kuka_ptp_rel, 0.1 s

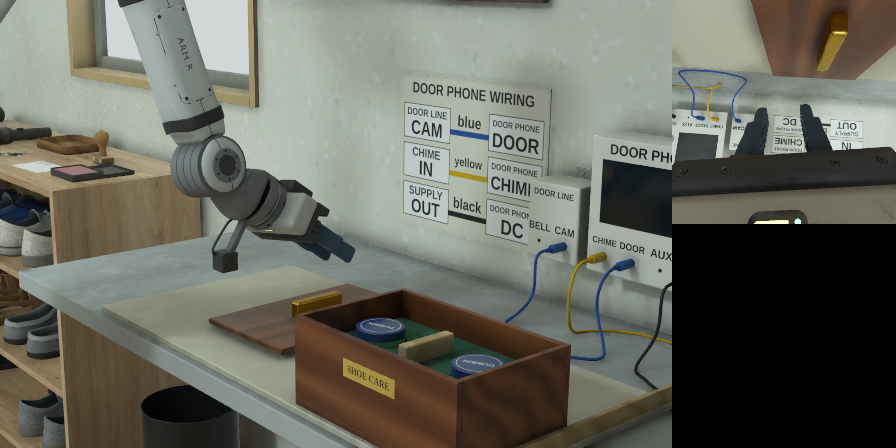R joints 17 31 132 -42 -41 3, 599 -69 121, 78 21 -59, -35 93 -14, 34. Torso joints 574. Base. Camera 138 -1320 479, 34 91 -24, 94 -35 0

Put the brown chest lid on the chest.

PTP_REL {A1 -1.22, A2 1.45, A3 0.20, A4 1.05, A5 -1.27, A6 1.06}
